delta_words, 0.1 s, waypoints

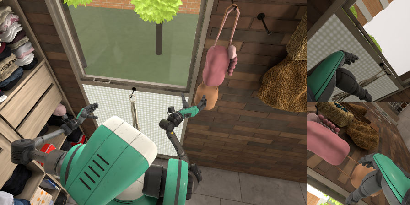R 209 728 695, 25 -7 97, 96 -7 -25, 96, tips 15 -11 123, 21 101 125, 4 102 125, -12 102 122, -28 101 104. L -394 998 819, 98 0 21, 21 0 -98, 96, tips 15 12 123, 21 -106 124, 4 -106 125, -13 -107 122, -28 -104 102. Camera 2003, 0 74 67, 100 0 0

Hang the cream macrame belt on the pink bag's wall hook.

R left 50 down 30 away 10 tipnear 1 close 12t500519504i500494502m500497501r500497500l500498501 L right 0 tipaway 0
